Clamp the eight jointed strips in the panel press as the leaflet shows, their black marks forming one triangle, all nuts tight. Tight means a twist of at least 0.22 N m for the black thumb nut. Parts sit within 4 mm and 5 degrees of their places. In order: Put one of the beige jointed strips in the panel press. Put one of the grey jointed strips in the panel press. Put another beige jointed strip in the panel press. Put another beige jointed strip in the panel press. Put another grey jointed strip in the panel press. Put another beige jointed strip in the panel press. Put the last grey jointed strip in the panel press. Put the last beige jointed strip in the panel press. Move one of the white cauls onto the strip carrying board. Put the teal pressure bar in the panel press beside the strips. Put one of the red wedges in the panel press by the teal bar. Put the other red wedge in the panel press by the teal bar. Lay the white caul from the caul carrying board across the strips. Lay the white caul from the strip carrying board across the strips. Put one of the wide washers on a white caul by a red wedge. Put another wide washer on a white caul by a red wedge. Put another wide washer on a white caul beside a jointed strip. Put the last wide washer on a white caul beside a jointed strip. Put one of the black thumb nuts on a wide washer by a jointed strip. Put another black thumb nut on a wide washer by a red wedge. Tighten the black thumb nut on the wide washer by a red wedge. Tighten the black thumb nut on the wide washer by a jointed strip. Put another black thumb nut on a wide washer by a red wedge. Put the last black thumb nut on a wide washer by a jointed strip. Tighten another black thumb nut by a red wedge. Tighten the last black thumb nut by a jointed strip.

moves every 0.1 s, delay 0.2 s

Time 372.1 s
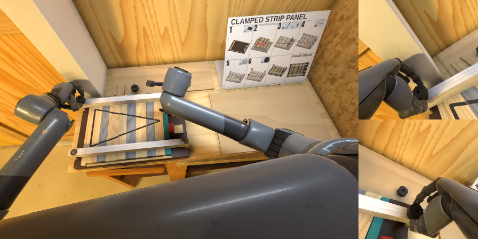C564 R498646356498600501522500598015t516525623i526569625m506544567r487540559e570611284 L398647345502598521520520404016t516475623i526431625m506456568r487459559e391598223 E488563

R499498499500507499500t500499500i500501500 L498499501501504500500t500501500i500499500m500500502
R501499501500479499500t500498500 L500500500500490500500i500498500
R501499502500456500500t500497500i500501499e550491502 L502500499500477500500t499501500i500498500
R502500502500446501500t500497500i500502500 L503499499500468500500t499502500i500497500e541547494
R503500501500446501500t500497500i500503500 L503498499500463501500
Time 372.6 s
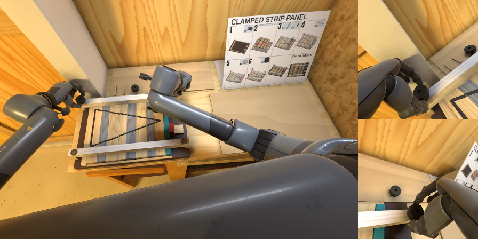C564 R498646356500600501541499591018t516524623i526571625m506544567r487540559e561613284 L398647345506598521506521402018t517478623i526429625m506456568r487459559e384590224 E488563

R502500501500449501500i500502500 L503499500500458501500
R500500502500452501500t501498500i500500501m500500503r500500503 L502500500500453500500t500501500r500500501e553534526
R499499502499456501500i500499500m500500506r500500505 L502500501499449500500
R499499502499460501500t501503500i500498500m500500508r500500507 L502500502499446500500t501497500i500504500m500500507r500500508
R499499502500465501500t500504501 L504500502499444501500t501495500i500506500e545506560
